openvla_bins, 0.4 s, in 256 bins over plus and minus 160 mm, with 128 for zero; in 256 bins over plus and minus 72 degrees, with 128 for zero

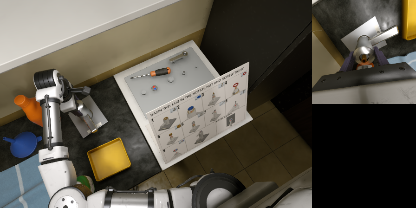R -323 12 812, 3 37 93, 33 87 -36, 56. Base. Camera 871, -1 -38 -92

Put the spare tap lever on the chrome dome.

128 128 128 128 128 128 155 128 128 128
